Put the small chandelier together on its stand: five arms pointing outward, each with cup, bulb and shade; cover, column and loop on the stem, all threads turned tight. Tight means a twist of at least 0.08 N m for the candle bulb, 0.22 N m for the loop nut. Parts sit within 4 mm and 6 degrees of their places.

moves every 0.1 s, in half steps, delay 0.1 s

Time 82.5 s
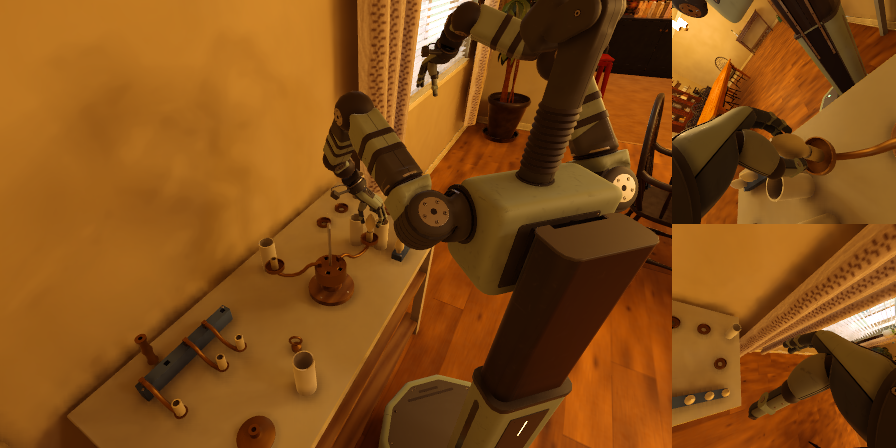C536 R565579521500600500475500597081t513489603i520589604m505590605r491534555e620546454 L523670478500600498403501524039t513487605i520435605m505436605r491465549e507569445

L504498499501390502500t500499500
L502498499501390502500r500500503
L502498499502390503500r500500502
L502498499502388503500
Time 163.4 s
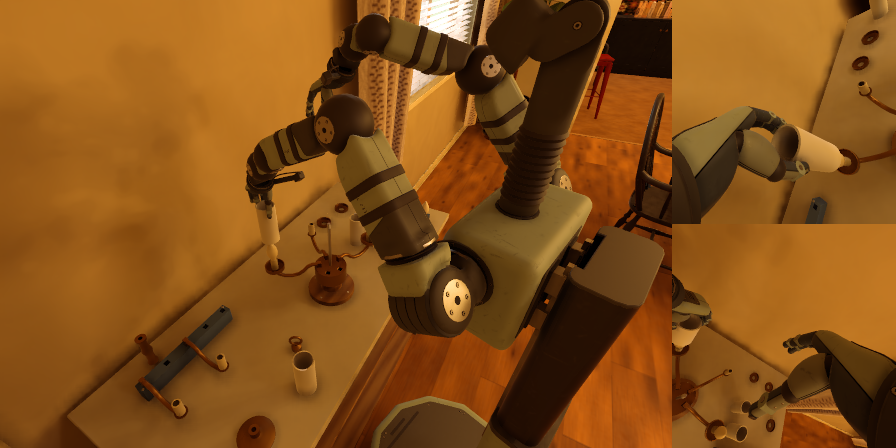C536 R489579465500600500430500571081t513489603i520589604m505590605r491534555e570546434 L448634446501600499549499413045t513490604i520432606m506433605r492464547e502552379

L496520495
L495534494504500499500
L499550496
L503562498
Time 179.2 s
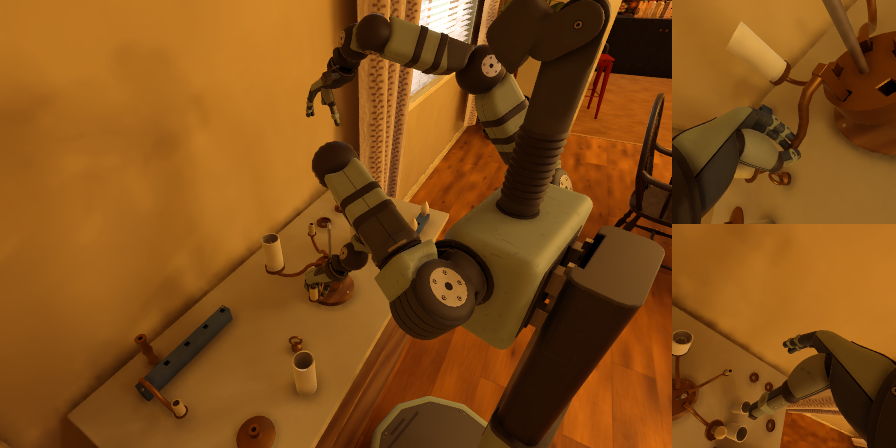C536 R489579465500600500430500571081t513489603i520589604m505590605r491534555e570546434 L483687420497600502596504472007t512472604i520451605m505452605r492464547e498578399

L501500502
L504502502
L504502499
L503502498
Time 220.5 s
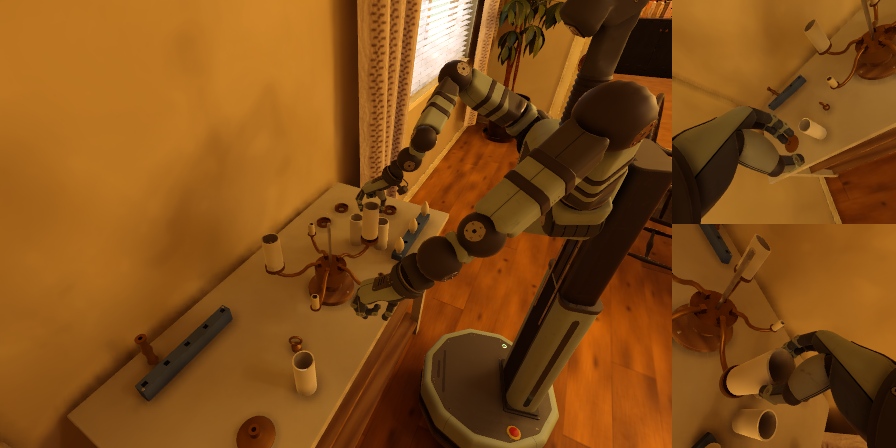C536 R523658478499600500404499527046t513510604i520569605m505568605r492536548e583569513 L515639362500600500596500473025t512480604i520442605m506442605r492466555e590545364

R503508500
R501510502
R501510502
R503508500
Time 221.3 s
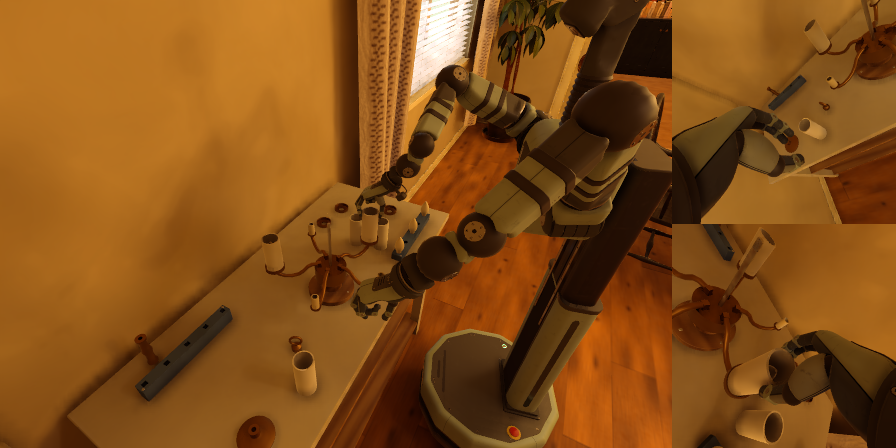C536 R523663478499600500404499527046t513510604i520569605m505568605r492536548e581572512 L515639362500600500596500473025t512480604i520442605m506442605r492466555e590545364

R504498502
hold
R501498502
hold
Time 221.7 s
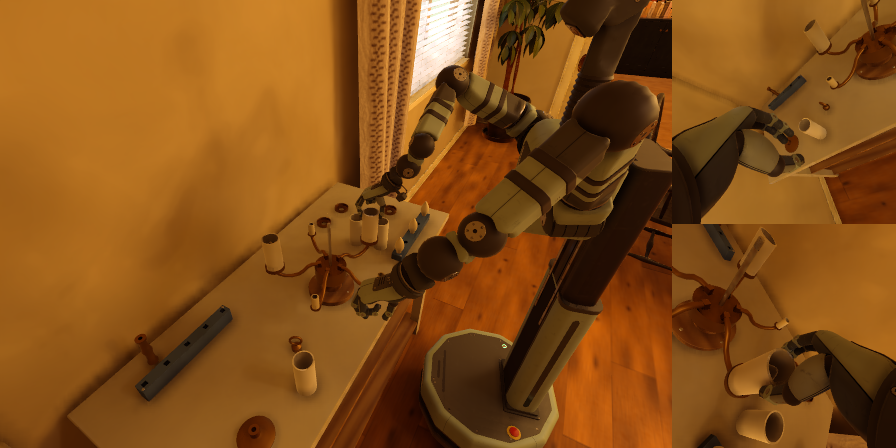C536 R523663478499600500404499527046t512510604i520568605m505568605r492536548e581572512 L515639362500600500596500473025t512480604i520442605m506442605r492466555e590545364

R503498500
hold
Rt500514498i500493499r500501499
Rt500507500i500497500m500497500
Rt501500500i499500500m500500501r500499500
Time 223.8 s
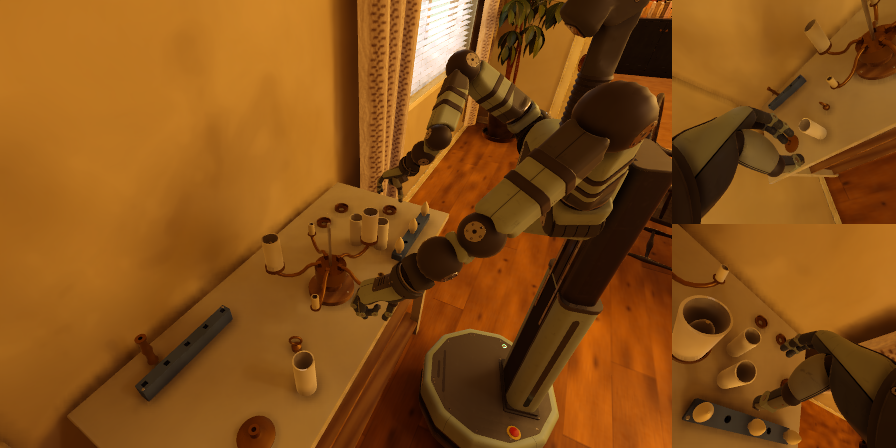C536 R541658499500600500434500575071t512497605i520580605m505581605r492534555e587563513 L515639361500600501596500473025t512480604i520442605m506442605r492466555e590545364

R519572606500502500500
R519578606500496500500
R519580606500492500500
R519580606500492500500
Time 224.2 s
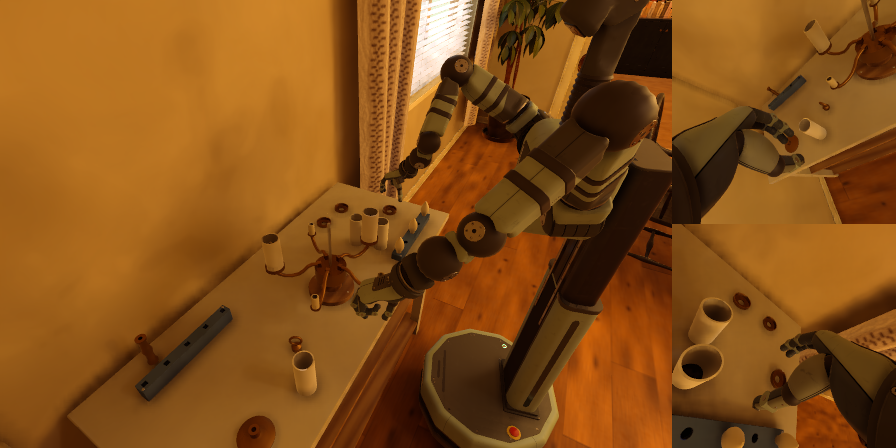C536 R545672521500600500437500578071t512497605i520580605m505581605r492534555e587570526 L515639362500600500596500473025t512480604i520442605m506442605r492466555e590545364

R518578604500492500500
R518578604500492500500
R516570595500494500500
R515560584500494500500
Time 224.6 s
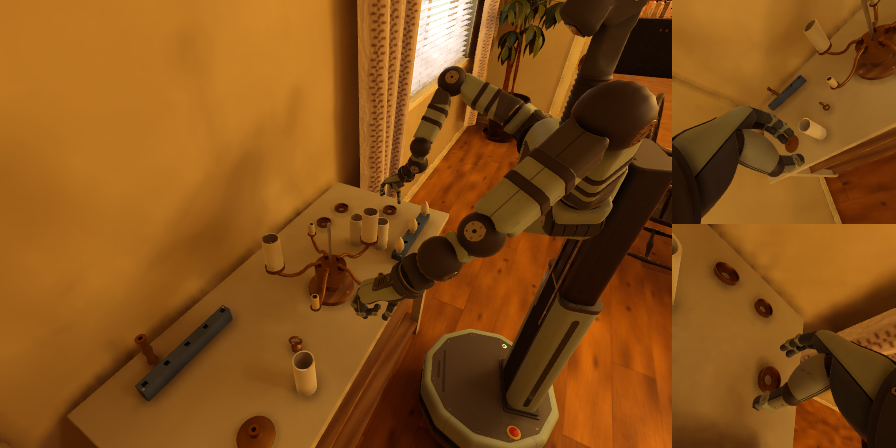C536 R548689543501600500433500574071t512497605i520580605m505581605r492534555e591581543 L515639362500600500596500473025t512480604i520442605m506442605r492466555e590545364

R511544562
R508526537501496502500
R504512519
R503506508
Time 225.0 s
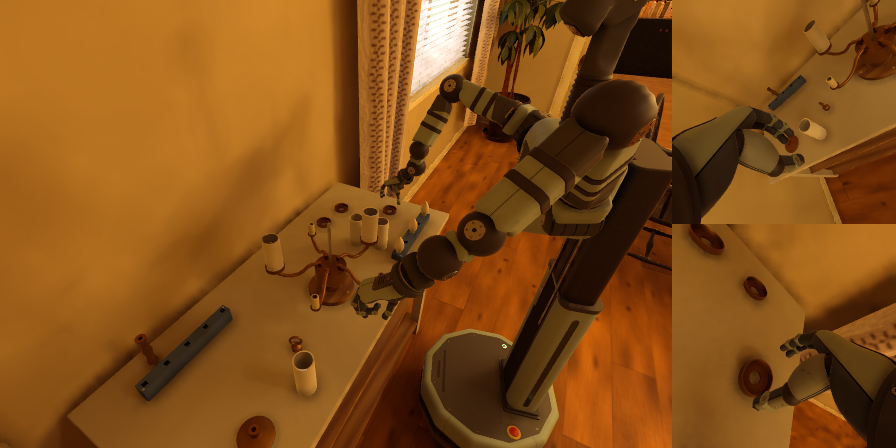C536 R550700557501600500430500572071t512497605i520580605m505581605r492534555e595588551 L515638362500600500596500473025t512480604i520442605m506442605r492466555e590545364

R502502503
hold
hold
hold
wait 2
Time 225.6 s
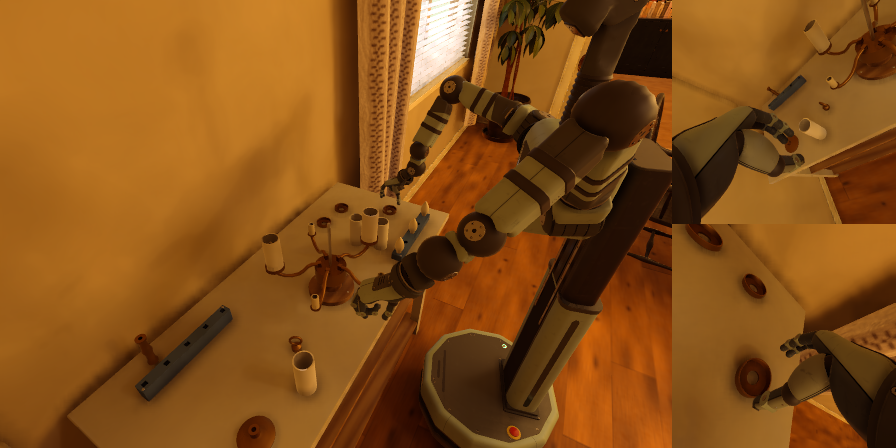C536 R550700558500600501430500571071t512497605i520580605m505581605r492534555e596589551 L515639362500600500596500473025t512480604i520442605m506442605r492466555e590545364

hold
R502500499
R500500497
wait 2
R503500500
R503510500
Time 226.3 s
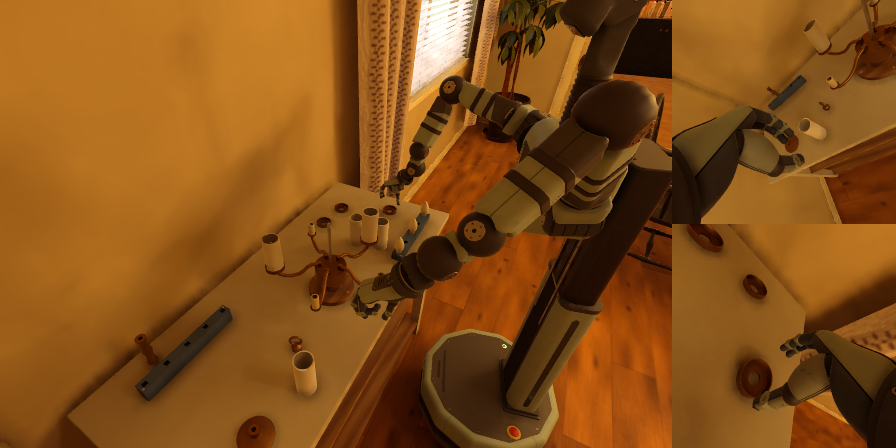C536 R550701558500600501430500571071t512497605i520580605m505581605r492534555e595589551 L515639362500600500596500473025t512480604i520442605m506442605r492466555e590545364

R503524500
R502544499
R502558499e489552498
R503550500e493548500
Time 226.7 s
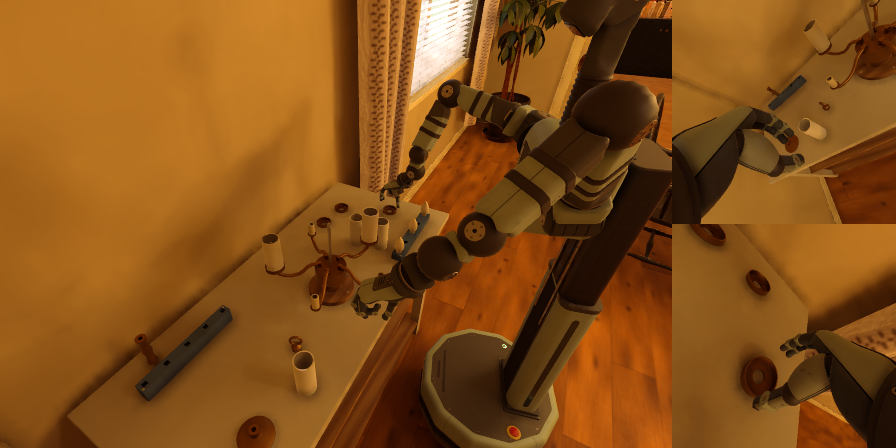C536 R550706558500600501430500571071t512497605i520580605m505581605r492534555e594594551 L515638362500600500596500473025t512480604i520442605m506442605r492466555e590545364

R501530502e494532499
R501512502e495514496
Re499504498
hold
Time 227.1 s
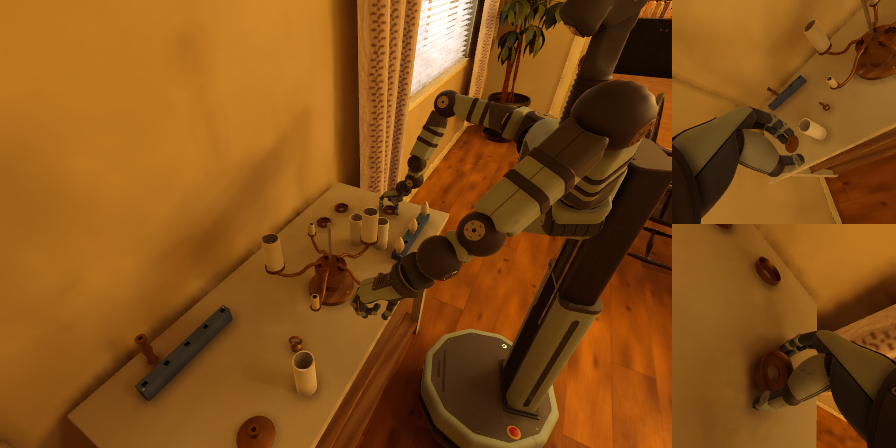C536 R550714558500600500430500571071t512497605i520580605m505581605r492534555e592601551 L515638362500600500596500473025t512480604i520442605m506442605r492466555e590545364

hold
hold
Rt500503500i500497500m500497500
Rt500506500i500493500m500493500
Rt500509500i500491500m500490500
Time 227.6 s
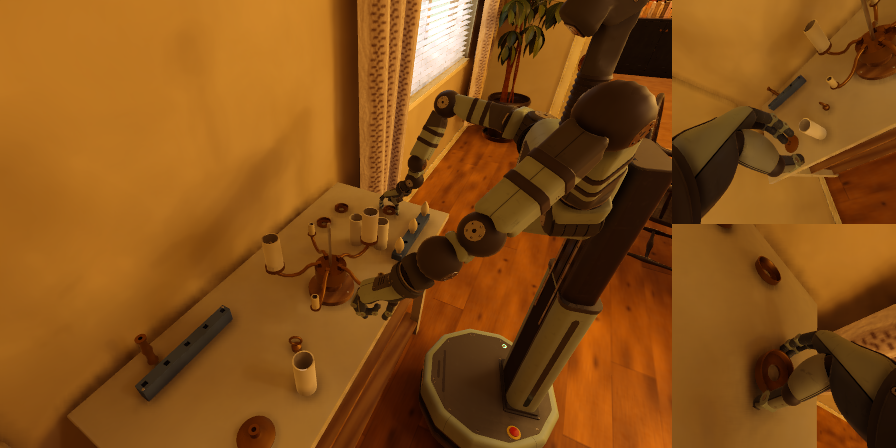C536 R550714558500600500430500571067t512499605i520578605m505579605r492534555e592601551 L515639362500600500596500473025t512480604i520442605m506442605r492466555e590545364

Rt500510500i500495500m500490500
Rt500504500i500495500m500495500
Ri500498500m500498499
Rt501513500i499494500m500494499r500500498
Rt501524498i499490499m500490498
R502494499t501526497i499489499m500488498r500500497
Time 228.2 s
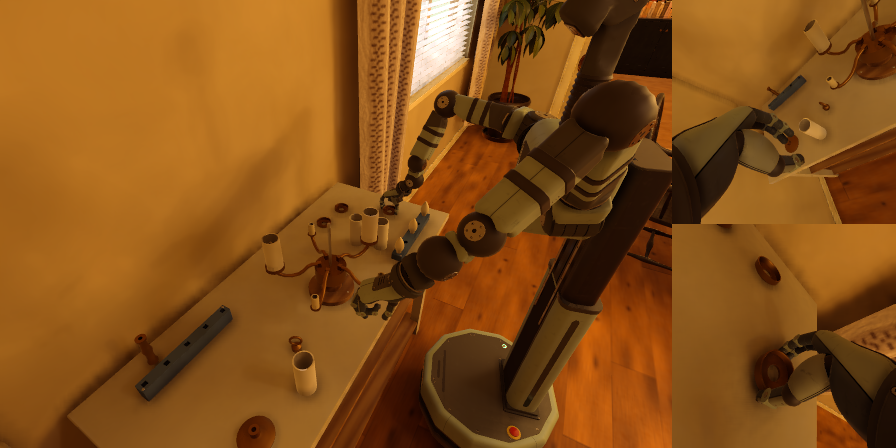C536 R550714558500600500430500571055t513505605i520571605m505572605r492534554e592601551 L515639362500600500596500473025t512480604i520442605m506442605r492466555e590545364

R502484499i499487499m500487498
R502466496t502525496m500486497r500500498
R506450491498496501500r500500498
R505436476498490501500r500500498
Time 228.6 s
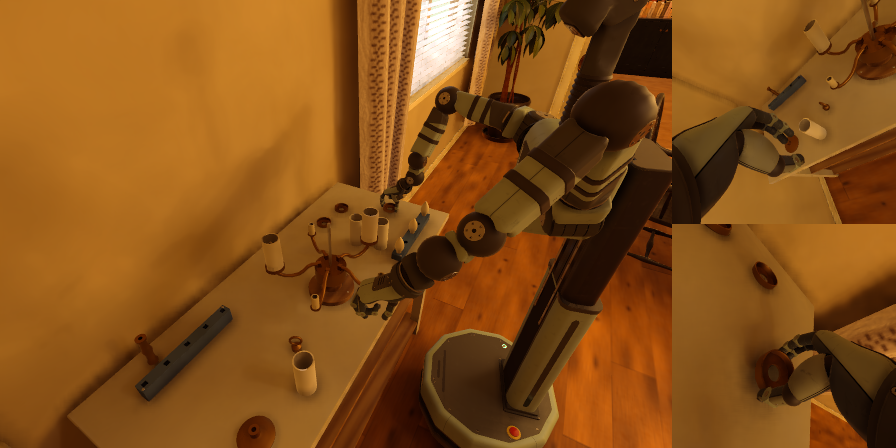C536 R550709557500600500430500571053t512506605i520571605m505572605r492534551e593598551 L515639362500600500596500473025t512480604i520442605m506442605r492466555e590545364

R509428458500482500500
R513426433500472500500r500500498
R516430411500464500500
R518434397500458500500
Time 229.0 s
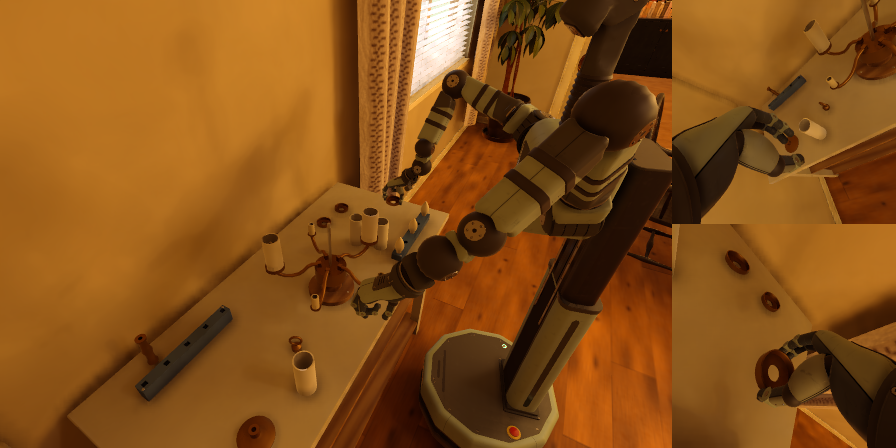C536 R552694546500600500419500559053t512506604i520571605m505572605r492534549e597585551 L515638362500600500596500473025t512480604i520442605m506442605r492466555e590545364

R520436390499454498500r500501499
R519438388499452498500
R518444387500452500500
R514452385500454500500e492464463
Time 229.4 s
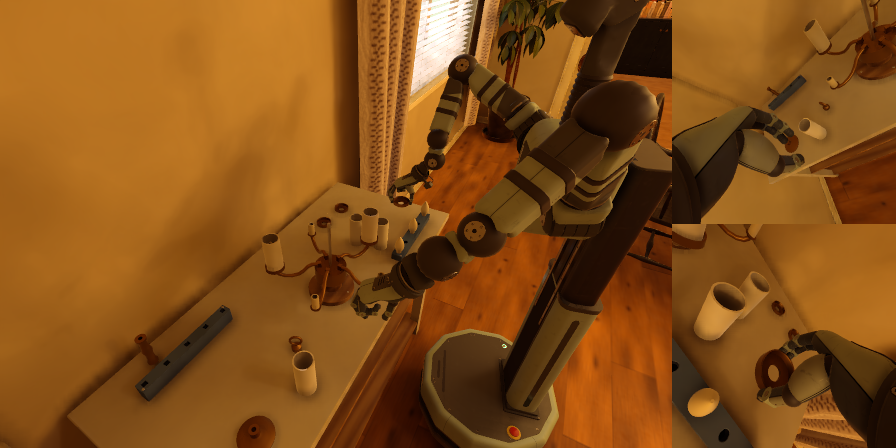C536 R556681523500600500404500529053t512506604i520571605m505572605r492535548e598572546 L515639362500600500596500473025t512480604i520442605m506442605r492466555e590545364

R507460382500454500500r500501499
R497472380498454501500
R491484377498452501500
R482494376499452498500
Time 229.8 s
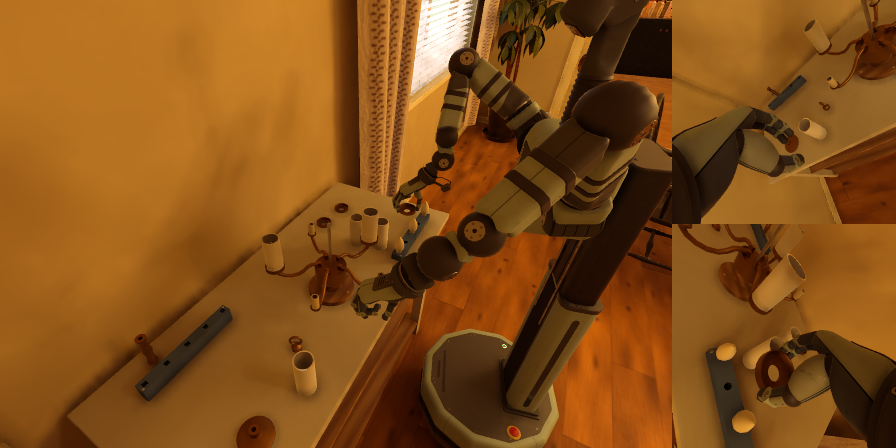C536 R556674498500600500400500495053t512506604i520571605m505572605r492536547e595566536 L515639362500600500596500473025t512480604i520442605m506442605r492466555e590545364

R475496376499454498500
R466498378500454500500
R459498381498452501500
R451498384498452501500
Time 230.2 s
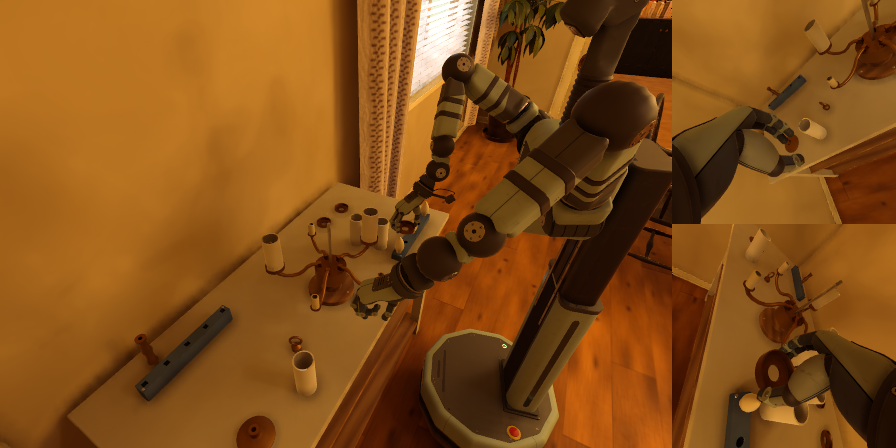C536 R550673471500600501408501461053t512506604i520571605m505572605r492536547e587567522 L515639361500600500596500473025t512480604i520442605m506442605r492466555e590545364

R445498389498454501500
R441498391500454500500e468540444
R439498391500454500500
R443498400498458501500
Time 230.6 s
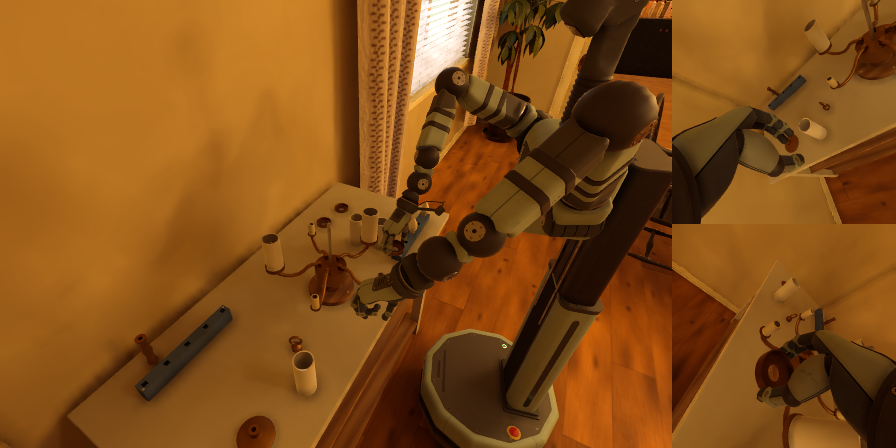C536 R538673446501600501427501431053t512506604i520571605m505572605r492536547e580573509 L515639362500600500596500473025t512480604i520442605m506442605r492466555e590545365

R451498414498464501500
R466498438498472501500
R478496461498482501500
R488496481498490501500
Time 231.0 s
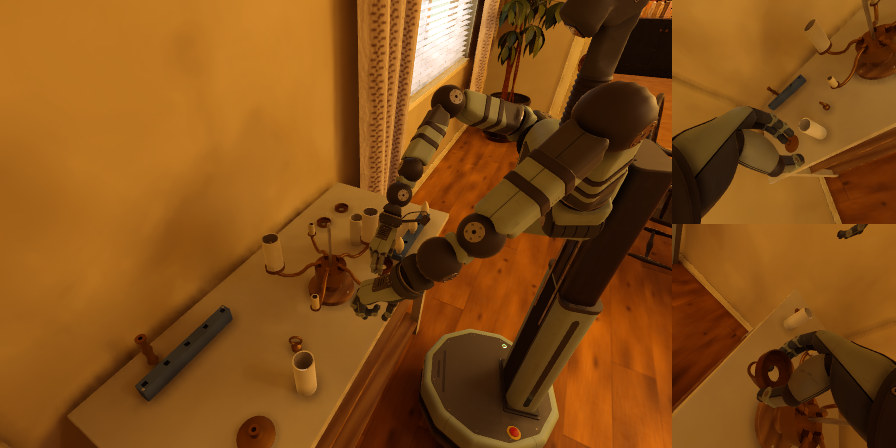C536 R528673430501600500446501416053t512506604i520571605m505572605r492536547e576581497 L515639361500600501596500473025t512480604i520442605m506442605r492466555e590545365

R495498494
R500500497
R502498499
hold
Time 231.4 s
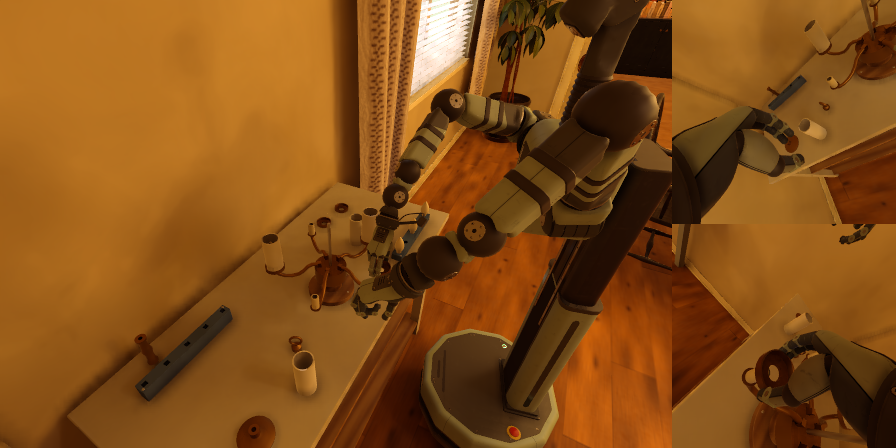C536 R527673427500600500449500414053t512506604i520571605m505572605r492536547e575583494 L515639362500600500596500473025t512480604i520442605m506442605r492466555e590544365

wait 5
R502498503
hold
hold
R504498502
hold
hold
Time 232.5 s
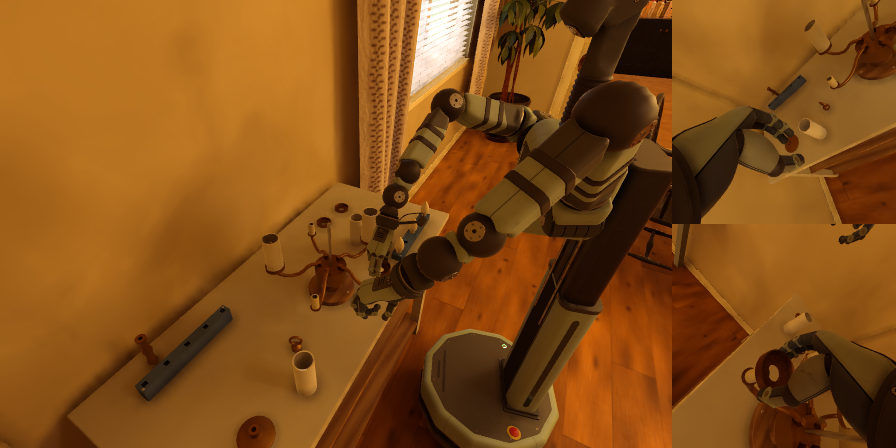C536 R527673428500600500449500414053t512506604i520571605m505572605r492536547e575583494 L515639362500600500596500473025t512480604i520442605m506442605r492466555e590545365

R504502499
R507504500501500502500
R509506498
R508506497
R506510498
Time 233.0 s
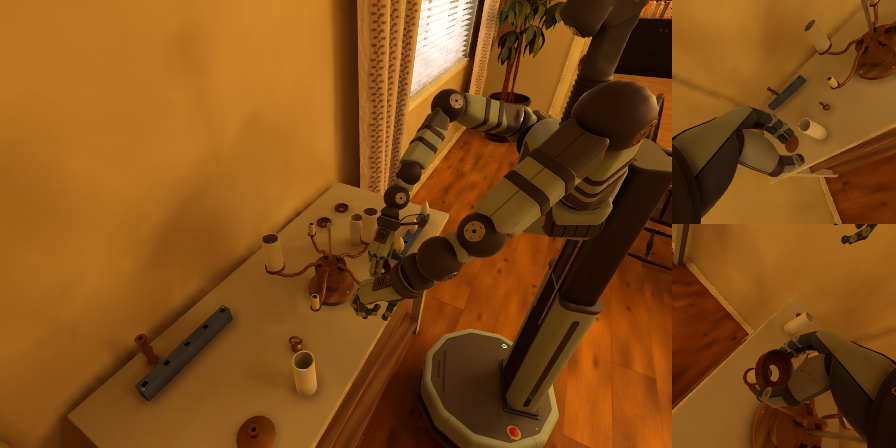C536 R527674427500600500449500414053t512506604i520571605m505572605r492536547e575583494 L515639362500600500596500473025t512480604i520442605m506442605r492466555e590545365

R506510501501500502500
R504510502
R504510502
R503510500
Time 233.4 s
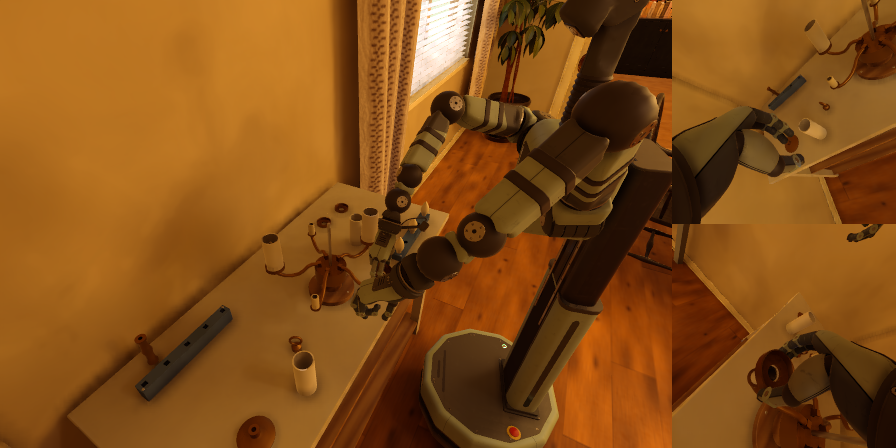C536 R528677427499600501449500414053t512506604i520571605m505572605r492536547e575585493 L515639362500600500596500473025t512480604i520442605m506442605r492466555e590545365

R503510500
R503510500
R501510502e495520506
R502510503e494520509
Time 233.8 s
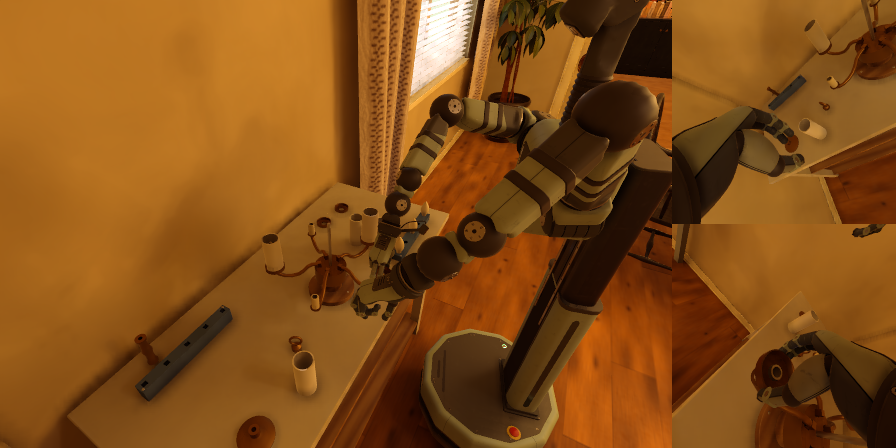C536 R528679427499600501449501414053t512506604i520571605m505572605r492536547e574588493 L515639362500600500596500473025t512480604i520442605m506442605r492466555e590545365

R502510503500500500500e495520506
R503508500e495518504
R503510500e497514500
R502508503
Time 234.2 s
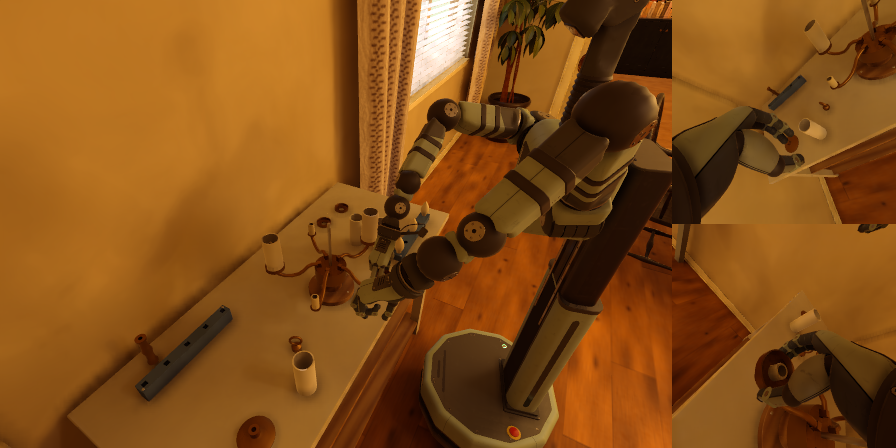C536 R528682427499600501449501414053t512506604i520571605m505572605r492536547e574590494 L515639362500600500596500473025t512480604i520442605m506442605r492466555e590545365

R504510502
R503510500
R503510500
R502510503
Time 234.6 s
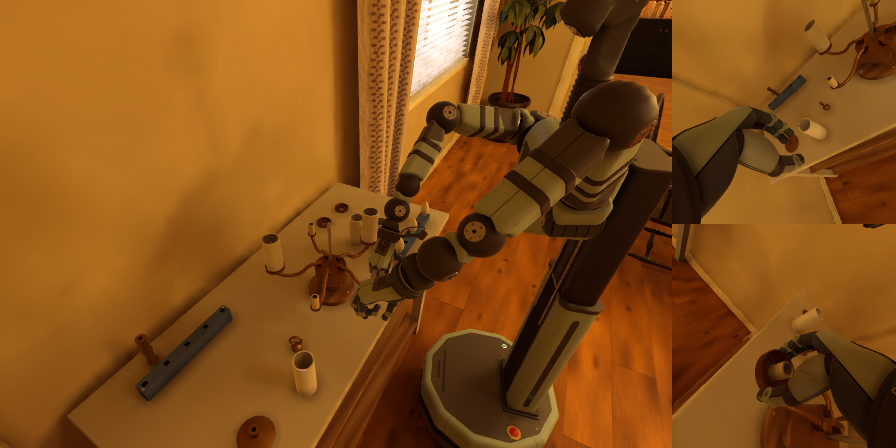C536 R528684427499600501449501414053t512506604i520571605m505572605r492536547e573592494 L515639361500600500596500473025t512480604i520442605m506442605r492466555e590544365

R502510503
R503510500
R503510500
R504508502
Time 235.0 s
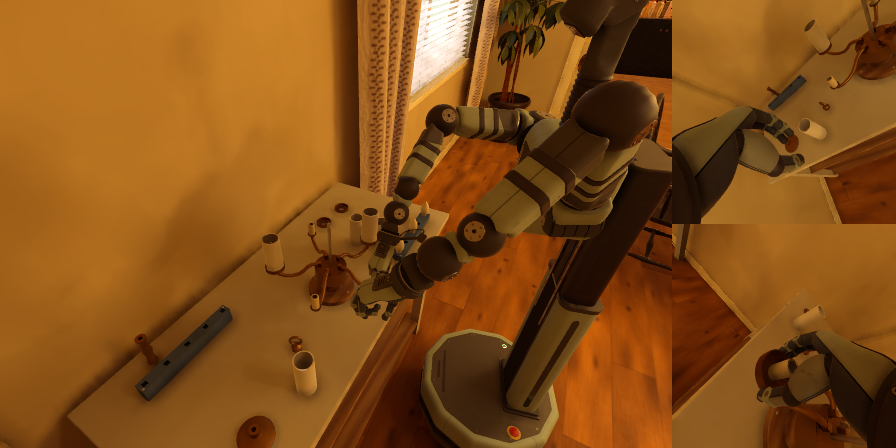C536 R528687427499600501449500414053t512506604i520571605m505572605r492536547e573594493 L515639362500600500596500473025t512480604i520442605m506442605r492466555e590544365

R504498502
Rt501525497m500487498r500501500
hold
hold
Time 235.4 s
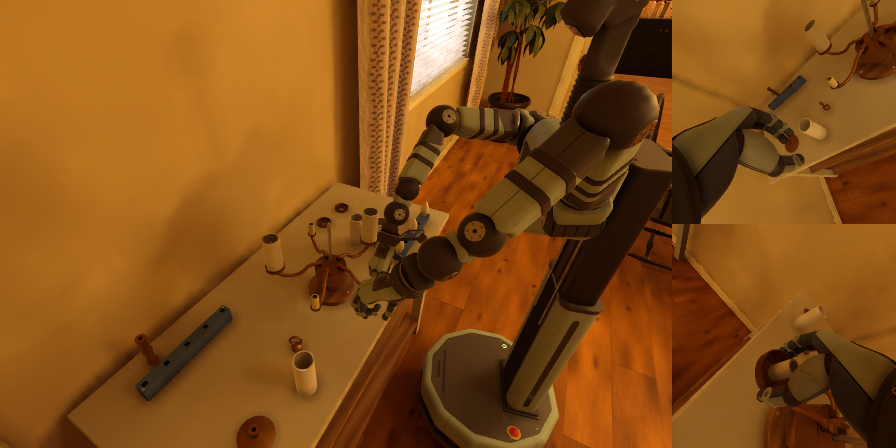C536 R528687427499600501449500414053t512506604i520571605m505571605r492536547e573594493 L515639362500600500596500473025t512480604i520442605m506442605r492466555e590545365

hold
hold
R504498502t501517499i500492500m500492499 L504498515t500502500i500498500m499498500e488496517
R502496503t500504500i500498500m500498500 L503498530t500505500i500494500m499494500e479492536
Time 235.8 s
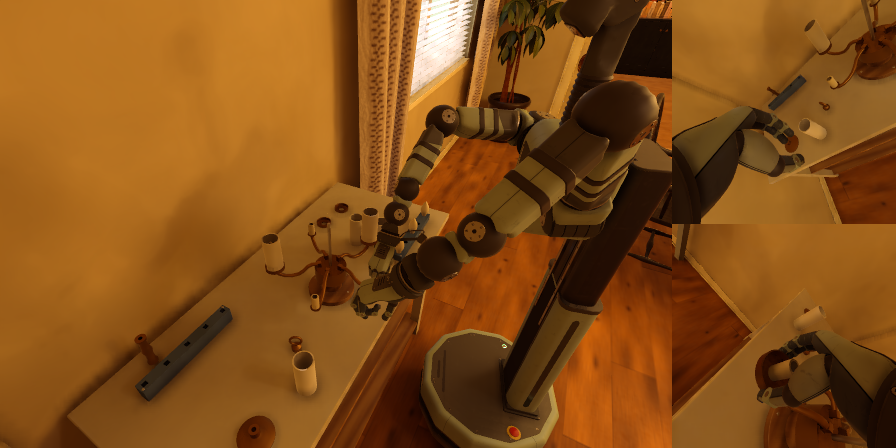C536 R528687427499600501449500414053t512505604i520570605m506571605r492537547e573594493 L515639362500600500596500473025t512480604i520442605m506442605r492466555e590544365

R502496503t500499500i500501500m500501500 L502498553t500508500i500492500m500492500e471488559
R502494503 L501496574e468486581
R503484500i500501500m500501500 L501496599e463486610
R504474502t501500500i500501500m500501500 L502498616e473490615
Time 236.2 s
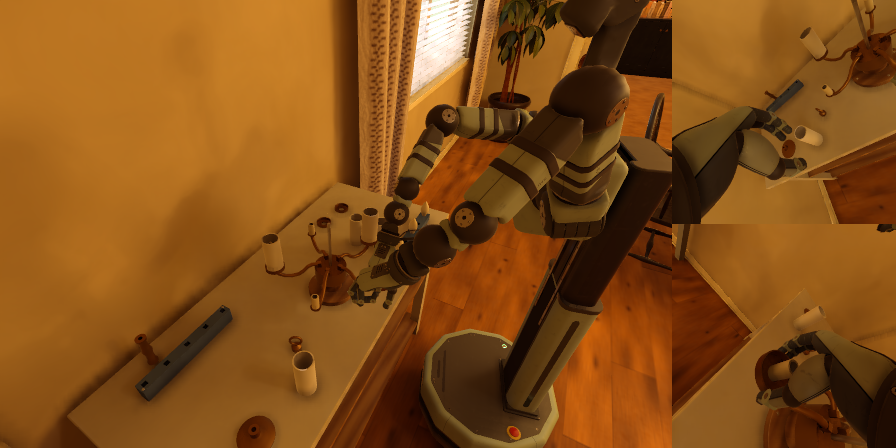C536 R528686427499600501449501414057t512503604i520572605m506573605r492537547e573593494 L515639371500600500596500473039t512486605i520434606m505435606r492466555e586541377

R505458504500502500500t500497500i500504500m500504500 L502500623e488494601
R506444508500506500500t500493500i500507500m500507500r500499503 L501498624
R516432521500516500500t500495500r500498505 L502498623
R524428539500528500500m500503500r500498506 L501498619
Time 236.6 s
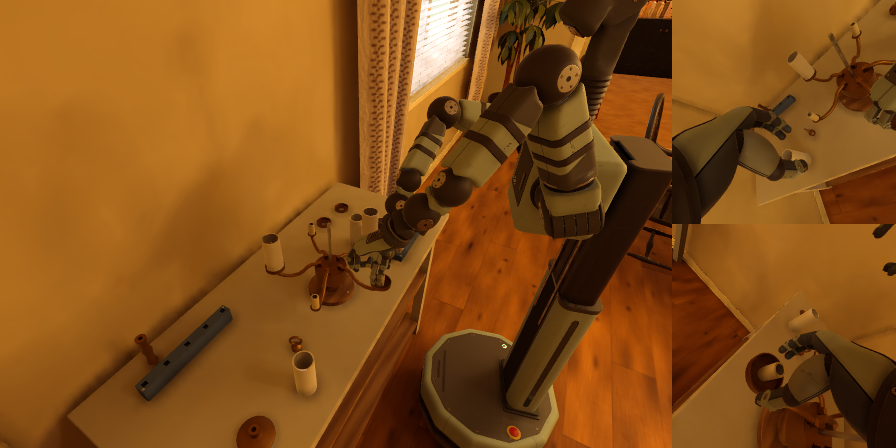C536 R528678428499600501447501415064t512500604i520576606m506577605r492536548e574587495 L514639397500600500596500473042t512488604i520434605m506434606r492466555e583540399

R534434562500544500500t501501500r500499505 L502498603
R544444579500558500500 L502498586e507506547
R554452592500570500500 L501498562
R557456600500576500500r500500501 L502496539
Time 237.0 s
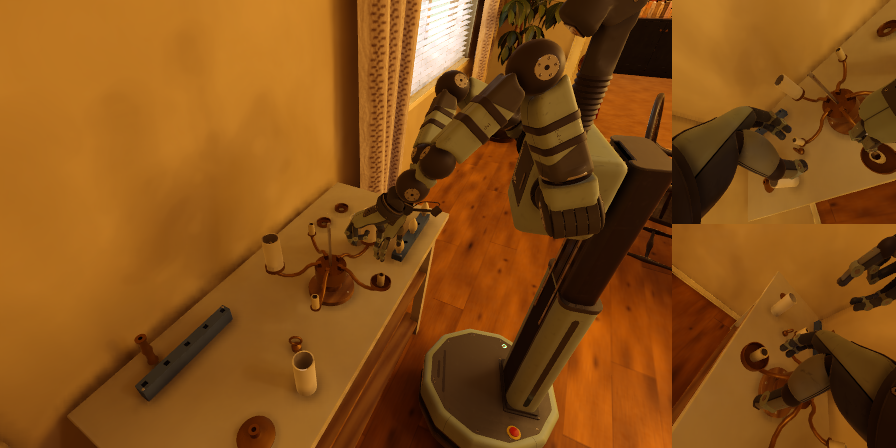C536 R535665440500600501424501435069t513498604i520579605m506580605r492534554e580572504 L514639419500600500596500473042t512488604i520434605m506434606r492466555e586540414

R553458605500580500500 L503498518
R545460607500580500500
R527460610500580500500e537458510
R510460610499580498500e532468513
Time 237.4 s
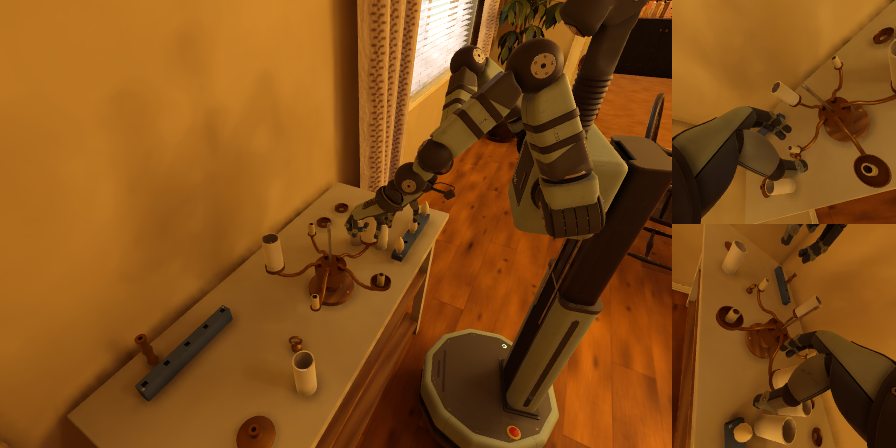C536 R545656462500600501401500486069t513499604i520579605m506580605r492534555e590558509 L515639424500600500596500473042t512488604i520434605m506434606r492466555e587541417

R492460613499580498500e527476512
R479460616502580499500e520484513
R472460616502580499500
R471462612500578500500
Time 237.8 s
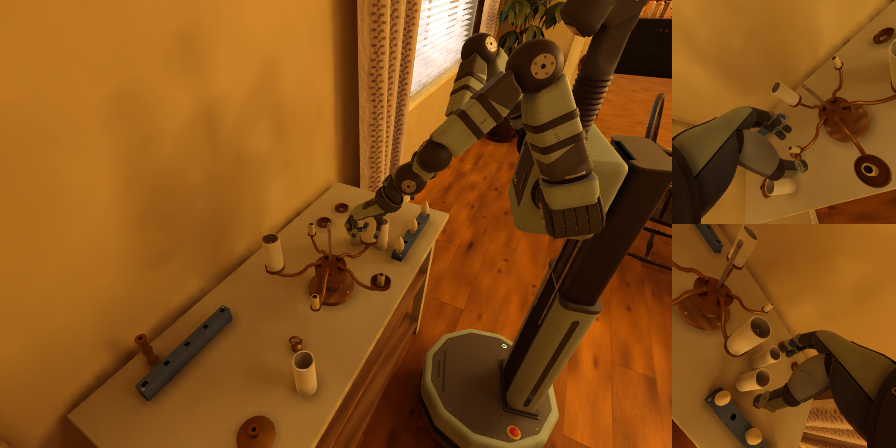C536 R544647486500600500410500543069t513499604i520579605m506580605r492534555e596552512 L514639424500600500596500473042t512488604i520434605m506434606r492466555e587541417

R475466596500566500500
R480472577500554500500
R486480555502538499500
R492488533502524499500
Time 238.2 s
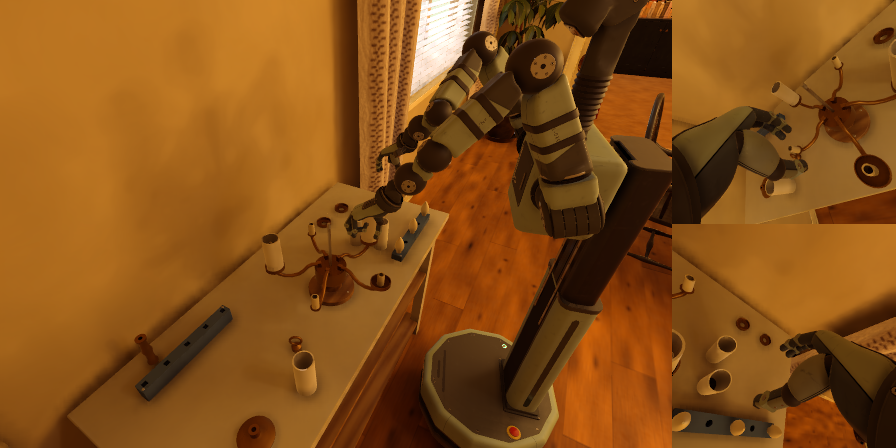C536 R538640506500600499442501581069t513499604i520579605m506580605r492534555e597552514 L514639424500600500596500473042t512488604i520434605m506434606r492466555e587541417

R498492517501512502500e497500490
hold
hold
hold
